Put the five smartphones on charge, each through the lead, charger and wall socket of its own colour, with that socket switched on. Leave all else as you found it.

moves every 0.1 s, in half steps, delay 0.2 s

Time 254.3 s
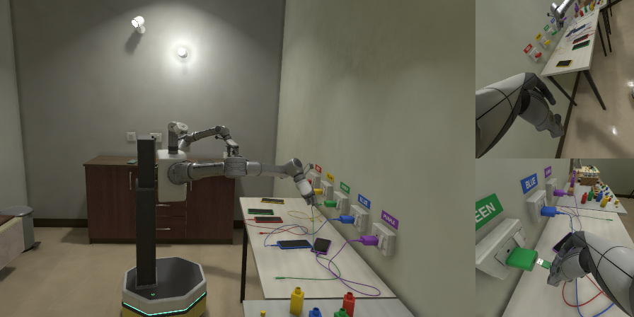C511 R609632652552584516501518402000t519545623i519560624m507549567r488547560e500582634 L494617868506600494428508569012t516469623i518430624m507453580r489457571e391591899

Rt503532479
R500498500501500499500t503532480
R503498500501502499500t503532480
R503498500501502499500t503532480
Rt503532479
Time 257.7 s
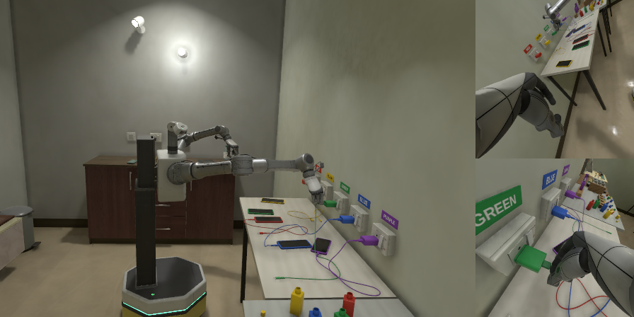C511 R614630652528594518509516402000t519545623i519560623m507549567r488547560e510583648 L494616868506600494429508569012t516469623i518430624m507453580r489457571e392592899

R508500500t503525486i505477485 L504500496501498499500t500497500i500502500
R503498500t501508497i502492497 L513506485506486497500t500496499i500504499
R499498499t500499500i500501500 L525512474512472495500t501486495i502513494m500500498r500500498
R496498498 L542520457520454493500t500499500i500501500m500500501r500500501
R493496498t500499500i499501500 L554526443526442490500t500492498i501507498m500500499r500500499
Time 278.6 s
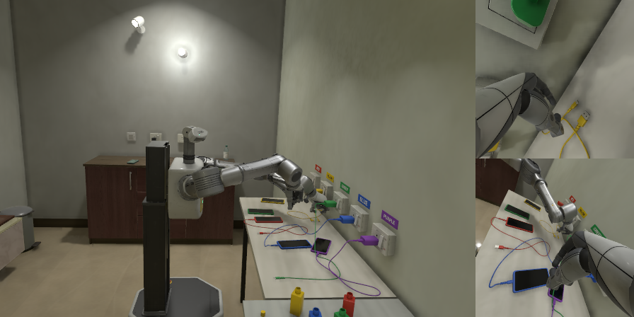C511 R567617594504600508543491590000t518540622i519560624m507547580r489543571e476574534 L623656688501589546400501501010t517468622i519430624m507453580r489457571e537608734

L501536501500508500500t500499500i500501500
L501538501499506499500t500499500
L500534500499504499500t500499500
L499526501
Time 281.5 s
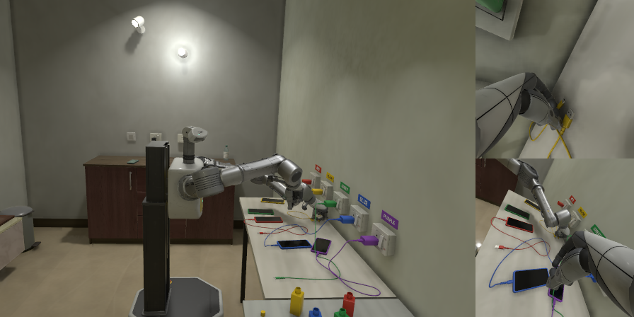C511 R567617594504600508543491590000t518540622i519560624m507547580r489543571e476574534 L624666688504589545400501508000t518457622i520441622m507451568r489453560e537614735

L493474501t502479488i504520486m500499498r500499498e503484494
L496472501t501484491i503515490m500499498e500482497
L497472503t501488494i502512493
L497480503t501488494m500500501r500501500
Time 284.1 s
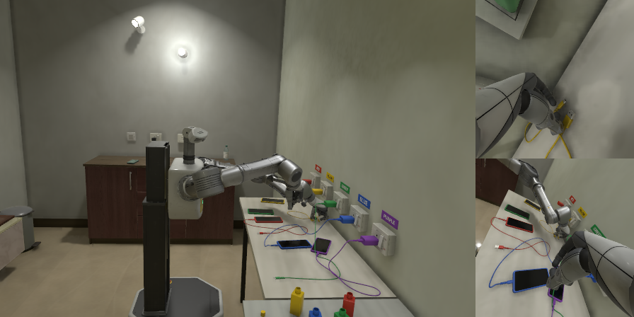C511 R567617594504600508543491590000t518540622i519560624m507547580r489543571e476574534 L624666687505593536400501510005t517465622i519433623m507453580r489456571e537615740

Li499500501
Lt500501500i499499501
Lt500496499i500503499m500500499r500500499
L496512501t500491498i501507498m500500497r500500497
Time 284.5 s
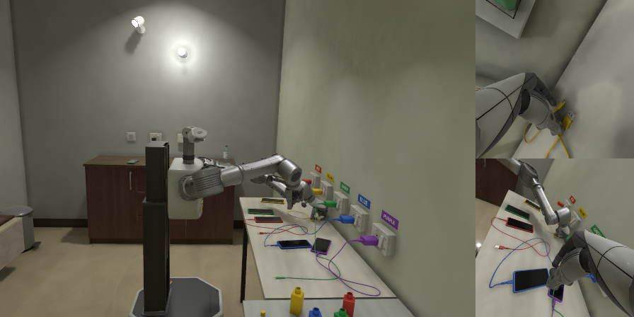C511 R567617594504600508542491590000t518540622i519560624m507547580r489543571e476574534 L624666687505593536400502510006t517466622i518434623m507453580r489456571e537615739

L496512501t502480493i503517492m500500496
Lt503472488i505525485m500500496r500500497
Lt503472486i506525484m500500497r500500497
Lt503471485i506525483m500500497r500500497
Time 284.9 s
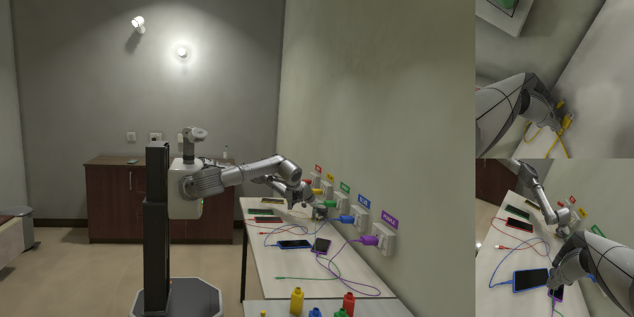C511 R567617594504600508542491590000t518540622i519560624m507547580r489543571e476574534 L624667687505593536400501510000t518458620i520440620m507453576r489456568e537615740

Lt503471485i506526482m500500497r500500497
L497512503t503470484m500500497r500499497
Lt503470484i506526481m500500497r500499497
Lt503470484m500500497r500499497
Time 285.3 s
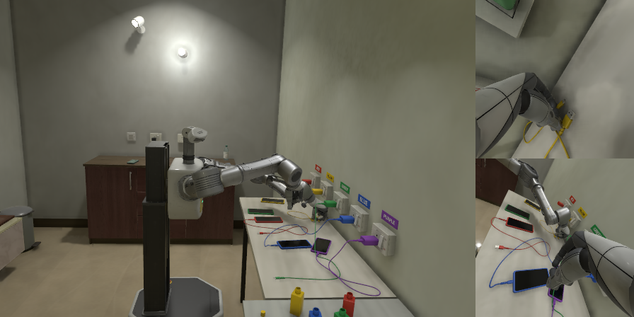C511 R566617594504600508542491590000t518540622i519560624m507547580r489543571e476574534 L624667687505593536400502510000t518458620i520440621m507453572r489456564e537615740

Lt503470484m500499498
L499510501t503471484m500499498r500499498
L499508501t503471484i506527481m500499499
L497506503t503470483m500499499r500499499
Lt504470483
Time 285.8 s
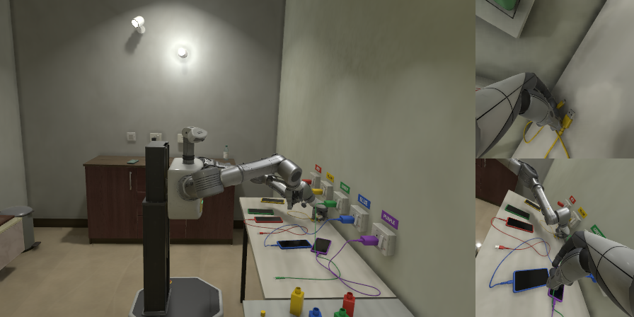C511 R566617594504600508542491590000t518540622i519560624m507547580r489543571e476574534 L624667687505593536400502510000t518458621i520440621m507452568r489454561e537615739

L497504503t503470483
L497500503t503470483
L497498503t503470483
L493492501t503470482
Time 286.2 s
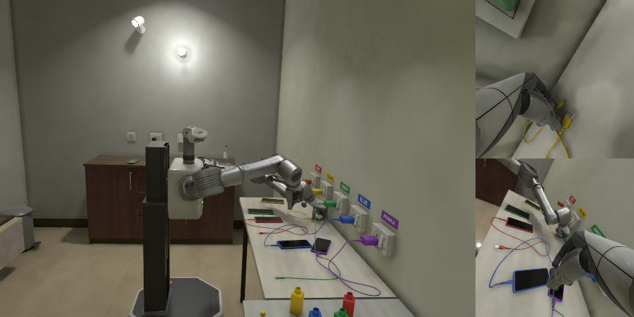C511 R567617594504600508543491590000t518540622i519560624m507547580r489543571e476574534 L624666687505593536400501510000t518458621i520440622m507451568r489454560e537615740

L487486501t503470482i506527479
L487478501t503474484i505524482
L489474502t502479488i504520486m500499498r500499499
L493472501t501484492i503515491r500499498e502480496
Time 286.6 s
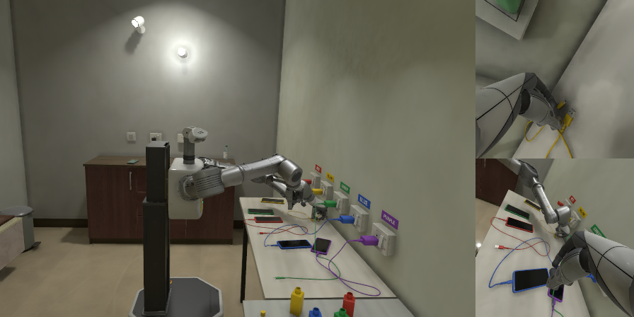C511 R567617594504600508542491590000t518540622i519560624m507547580r489543571e476574534 L622664687505593536400501510000t518457622i520441622m507451568r489454560e537614741

L496472501t501488494i502511493r500499499
L499480501t501487495i502511495m500500501
Lt501484493i503515492r500500501
Lt499503502i498497503m500502514r500504513
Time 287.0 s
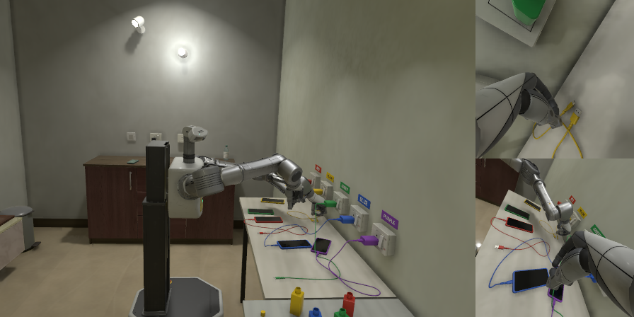C511 R567617594504600508543491590000t518540622i519560624m507547580r489543571e476573534 L621659687505593536400501510000t519454620i521444620m507451566r489453559e537610742

Lt500500502i498500503
L496496501t499505501i499495502m500501506r500501506
L496486501t499507500i499494500m500500502r500500502
L496476504499502501500t499509500i499492500m500500502
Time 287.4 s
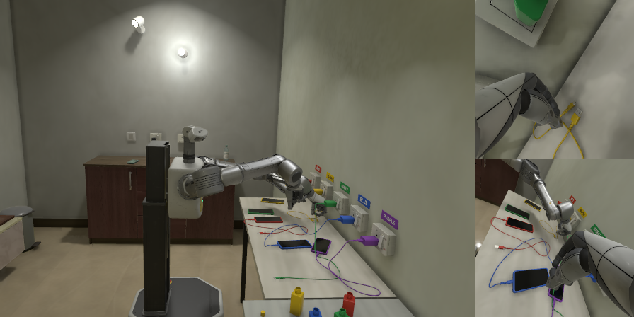C511 R567617594504600508542491590000t518540622i519560624m507547580r489543571e476573534 L622659687505593536400501510000t518457622i519441624m507453578r489456570e537610742

L496480504
L497490503500500500500
hold
hold
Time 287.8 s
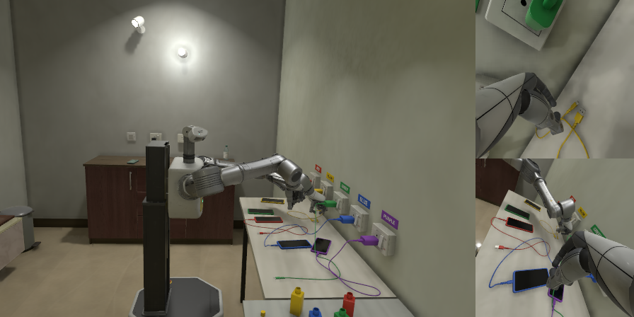C511 R567617594504600508542491590000t518540622i519560624m507547580r489543571e476573534 L621656687504593535401501511006t517465622i518434624m507453580r489457571e537608742

L496498501496500501500
L493498501490500501500
L490498501484500503500
L489500502480500505500
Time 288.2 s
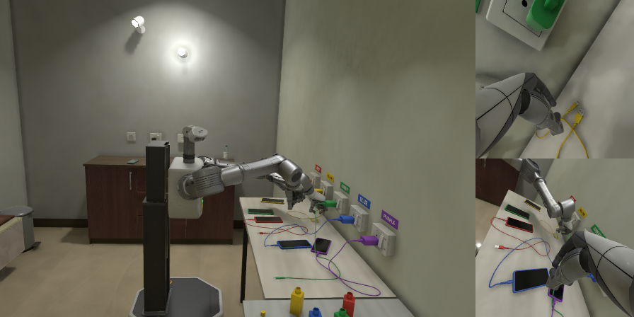C511 R567617594504600508543491590000t518540622i519560624m507547580r489543571e476573534 L621656687504594533401500510006t517465622i518434624m507453580r489457571e537609744

L486504502474500504500
L483504502471500504500
L483506502471502507500
L489508502473502506500
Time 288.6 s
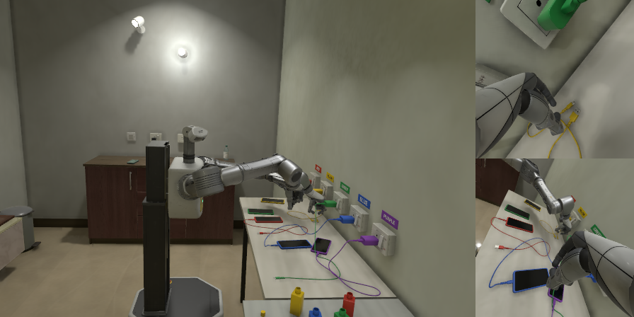C511 R567617594504600508542491590000t518540622i519560624m507547580r489543571e476573534 L618657686501599516401499511006t517465622i518434624m507453580r489457571e536612751

L499522501480500505500
L510532502489500502500e497518503
L518532502e502512487
L522524504
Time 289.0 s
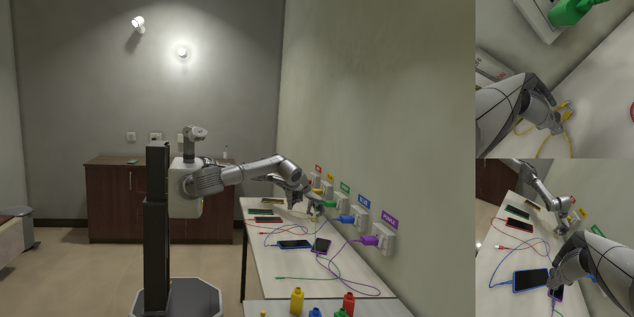C511 R567617594504600508543491590000t518540622i519560624m507547580r489543571e476573534 L618662685497600501401497512006t517465622i518434624m507453580r489457571e535617756

L518516502
L511512503
L499508501
L492504500
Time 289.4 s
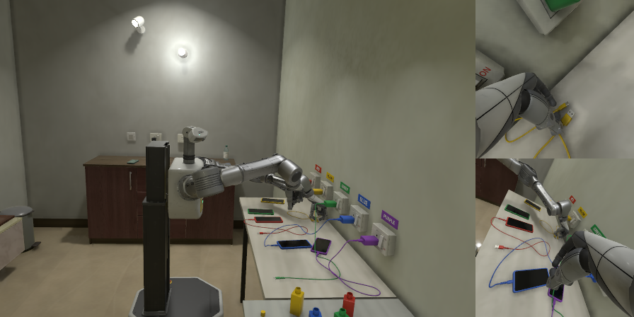C511 R567617594504600508542491590000t518540622i519560624m507547580r489543571e476574534 L622666686497600501401497512006t517465622i518434624m507453580r489457571e535619753

L493504501
L499506501
L500508503499500501500
L499510501i500498501
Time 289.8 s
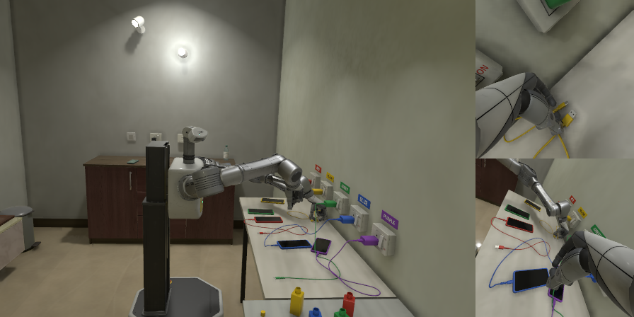C511 R567617594504600508542491590000t518540622i519560624m507547580r489543571e476574534 L622667686498600501401498512006t517465622i519434623m507453580r489457571e535619753

Li499498502
Li499497502
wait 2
Lt501497500i500501502
L497510503t501496500i500503501
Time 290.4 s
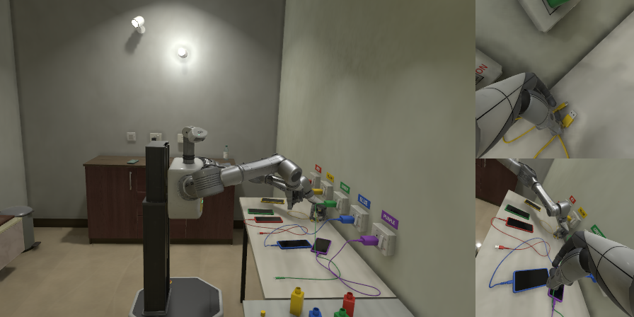C511 R567617594504600508542491590000t518540622i519560624m507547580r489543571e476574534 L622667686498600500401498512006t517466622i519435622m507453580r489457571e535620753

Lt501496500
Lt501496500i500503501
Lt501496501i500503502
L496510501
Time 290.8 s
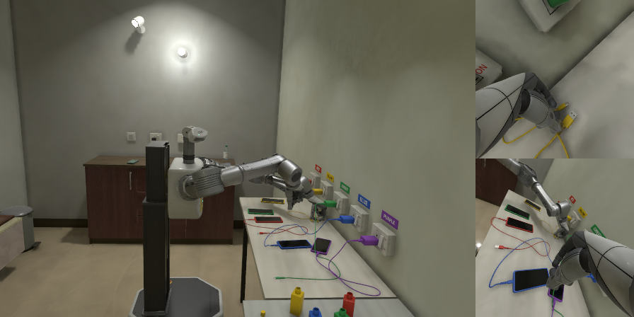C511 R567617594504600508543491590000t518540622i519560624m507547580r489543571e476574534 L622667686498600500401498512000t518462622i519438622m507453580r489457571e535620753

Lt501496500i500503501
Lt501495500i500503501
Lt500499500i500499501
Lt500496498i500503499m500500499r500500499
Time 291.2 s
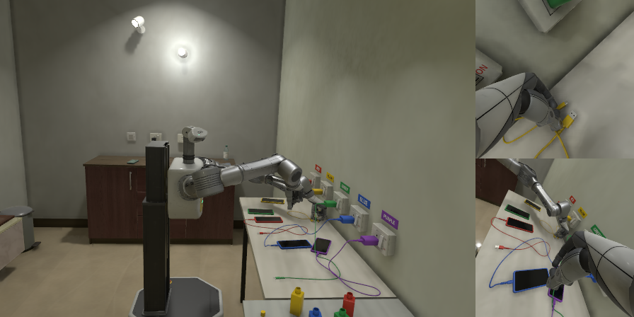C511 R567617594504600508542491590000t518540622i519560624m507547580r489543571e476574534 L622667685498600500401498512000t518458622i519440623m507453580r489457571e535620753

Lt501495498i501504498m500500498r500500498
hold
Lt500495499m500500498
L497512503
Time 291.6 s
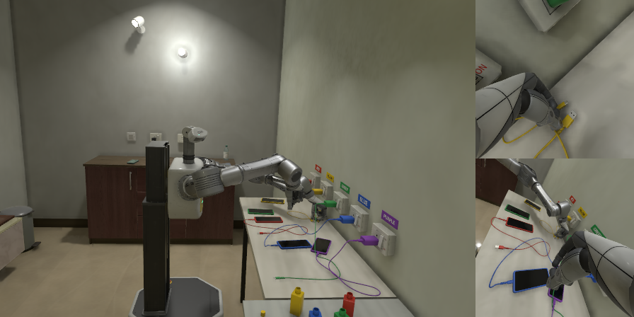C511 R567617594504600508542491590000t518540622i519560624m507547580r489543571e476574534 L622667686498600500401498512000t518458622i520441622m507453579r489457569e535620753

L497510503
L497508503
L497506503
L496504501
hold
L497502503
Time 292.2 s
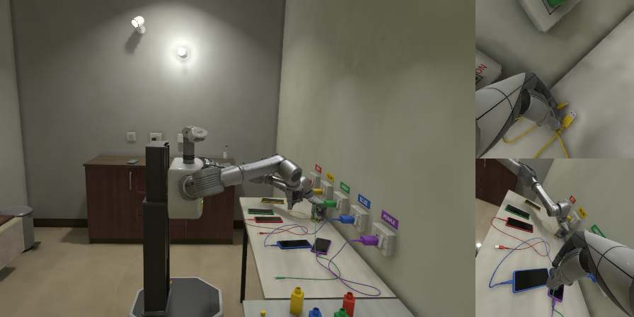C511 R567617594504600508542491590000t518540622i519560624m507547580r489543571e476574534 L622667686497600500401497512000t518457622i520441622m507453577r489457569e535620753

L497498503
L497496503
L493492501
L484486501i500504499r500499499
L479480500t500495498i500505498
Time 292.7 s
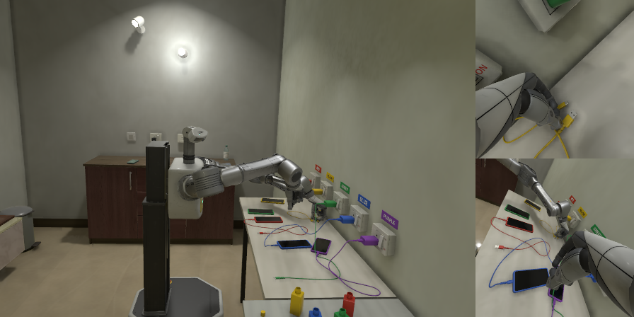C511 R567617594504600508543491590000t518540622i519560624m507547580r489543571e476574534 L622667686497600500401497512000t518457622i520441623m507453577r489457569e535619754

L476476500i501506498m500500499
L479474500t500494497i501506497r500500499
L484472501t500493497i501507497
L490476501t501491497i502508496m500500499
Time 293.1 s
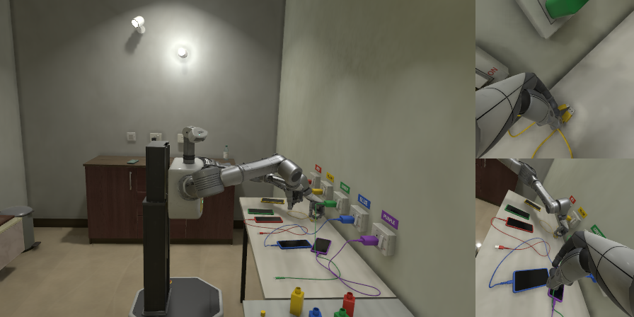C511 R567617594504600508542491590000t518540622i519560624m507547580r489543571e476574534 L618662685497600500401498512000t518457622i519441623m507453576r489456568e535618757

L493486501
Lt501490496i502509495r500500499
Lt501490495i501511494m500500499
L499498501t501489495
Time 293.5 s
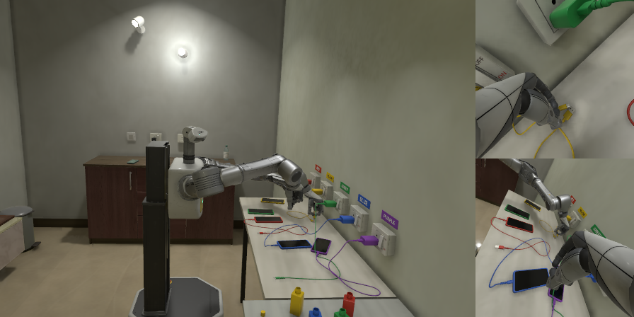C511 R567617594504600508543491590000t518540622i519560624m507547580r489543571e476574534 L616659685497600500401497512000t518456622i521441623m507453576r489456567e535616757

Lt501488495i502512494r500500499
Lt501487494i502512493
Lt501486494i502513493m500500499
Lt502486493i503514492
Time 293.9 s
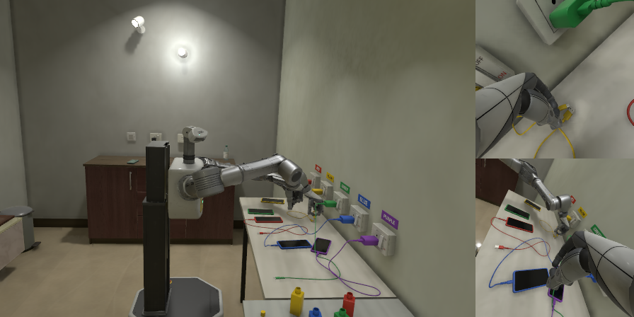C511 R567617594504600508542491590000t518540622i519560624m507547580r489543571e476574534 L616659685497600500401497512000t518457622i520441623m507453575r489456566e535616757

Lt502485493
Lt502484492i503515491r500499499
Lt502483492m500500499
Lt502483492i504516490
R498498504493508504500 L489486502499494499500t502482491i503517489
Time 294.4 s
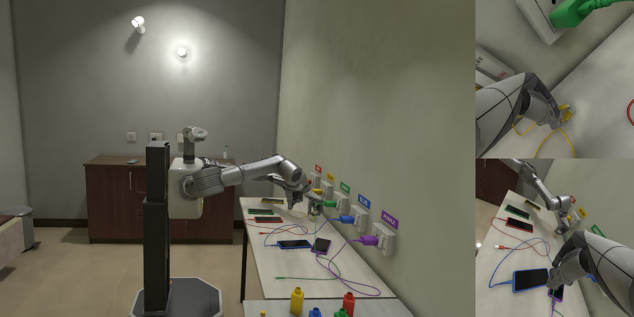C511 R567617594504600508542491590000t518540622i519560624m507547580r489543571e476574534 L616659685497600500401497512000t518457622i520441623m507453574r489455565e535616757

R498498504485516508500 L476474500496486498500t502481491i503518489r500500499
R501496507475528517500 L448464499489466499500t502481490i504518488m499499499
R502496509466540525500 L419458497482444498500t502480490i504519488e495500521
R505498509462546532500 L420436495478432496500t502479489i504520487
